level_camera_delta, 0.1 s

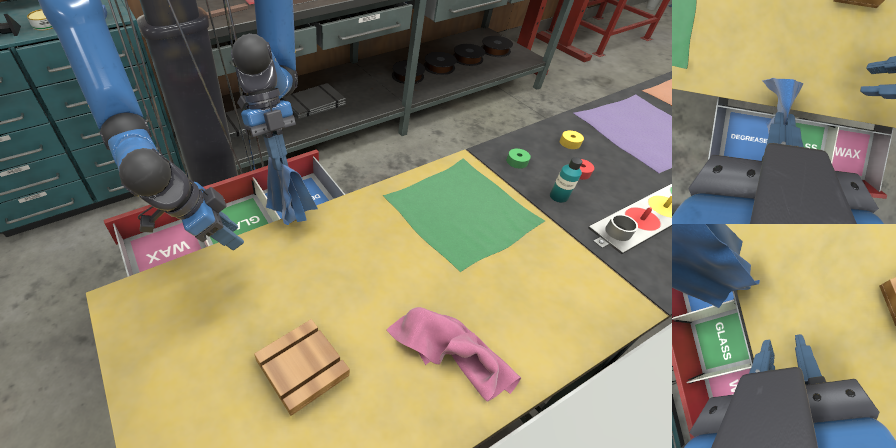R -203 651 580, 43 88 19, 41 0 -91, 32. L -118 604 745, 20 90 -39, -87 -2 -49, 4. Base. Camera 1564, 0 73 68, 100 0 0

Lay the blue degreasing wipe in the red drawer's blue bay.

R500500500 L461516530504500502501
